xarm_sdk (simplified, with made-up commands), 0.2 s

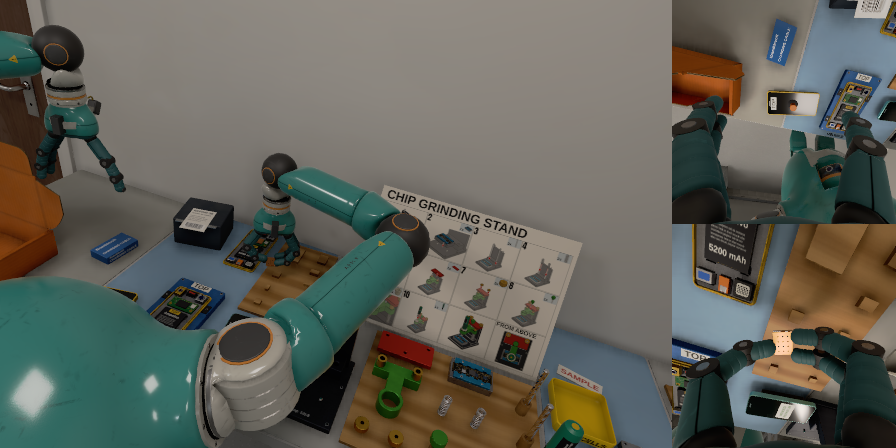R 530 -149 59, 0 0 -100, 25 -97 0, 14, tips 0 -17 130, 12 15 130, -12 14 131. L 436 213 242, 0 0 -100, 0 -100 0, 126, tips 0 75 145, 12 -74 147, -12 -74 147. Base. Camera -237 -314 687, 84 4 -54, 14 -98 16
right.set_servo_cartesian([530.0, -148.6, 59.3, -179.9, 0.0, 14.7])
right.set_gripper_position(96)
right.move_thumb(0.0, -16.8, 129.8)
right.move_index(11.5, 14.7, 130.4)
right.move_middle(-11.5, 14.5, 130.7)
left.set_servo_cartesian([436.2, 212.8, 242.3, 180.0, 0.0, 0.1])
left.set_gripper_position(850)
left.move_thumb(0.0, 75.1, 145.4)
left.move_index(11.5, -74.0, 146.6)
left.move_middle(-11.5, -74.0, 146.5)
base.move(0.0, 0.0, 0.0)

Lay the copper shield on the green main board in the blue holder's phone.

right.set_servo_cartesian([485.4, -104.5, 63.3, -179.9, 0.0, 34.7])
right.set_gripper_position(0)
right.move_thumb(0.0, -11.0, 126.6)
right.move_index(11.5, 10.9, 128.8)
right.move_middle(-11.5, 11.1, 128.7)
left.set_servo_cartesian([436.2, 212.9, 242.2, 180.0, 0.0, 0.1])
